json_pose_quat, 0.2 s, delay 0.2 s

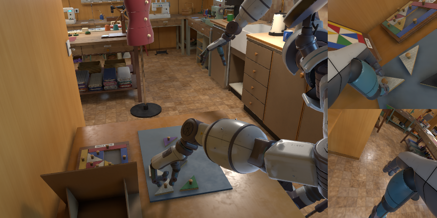R 560 -546 224, 0 0 -100, 100 0 0, 119, tips 21 -14 152, 30 130 154, 6 130 155. L 650 437 45, -1 -1 -100, -94 -34 1, 12, tips 21 -35 153, 23 -81 155, 8 -55 92. Base. Camera 433 1197 738, 24 -87 -44, -97 -25 -4
{"right": {"position": [0.560, -0.546, 0.224], "rotation": [0.000, 0.707, 0.707, 0.000], "gripper": 0.119, "thumb": [0.021, -0.014, 0.152], "index": [0.030, 0.130, 0.154], "middle": [0.006, 0.130, 0.155]}, "left": {"position": [0.650, 0.437, 0.045], "rotation": [0.008, 0.817, -0.576, 0.000], "gripper": 0.012, "thumb": [0.021, -0.035, 0.153], "index": [0.023, -0.081, 0.155], "middle": [0.008, -0.055, 0.092]}, "base": [0.000, 0.000, 0.000]}

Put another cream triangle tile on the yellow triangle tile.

{"left": {"position": [0.650, 0.437, 0.041], "rotation": [0.007, 0.817, -0.576, 0.000], "gripper": 0.009, "thumb": [0.021, -0.038, 0.153], "index": [0.023, -0.077, 0.155], "middle": [0.008, -0.055, 0.093]}}
